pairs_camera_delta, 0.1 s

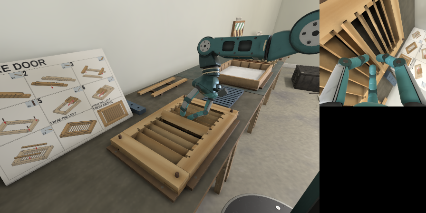R 95 25 563, -58 81 11, -80 -59 9, 22, tips 0 -19 153, 16 9 153, -17 10 153. Base. Camera 357, -2 -88 -48

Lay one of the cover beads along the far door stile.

position x=+2 y=-5 z=+0 grip=-1 thumb thumb_x=+0 thumb_y=+1 thumb_z=+0 index index_x=+0 index_y=+0 index_z=+0 middle middle_x=+1 middle_y=+0 middle_z=+0 | base forward=+0 left=+0 turn_left=+0.0
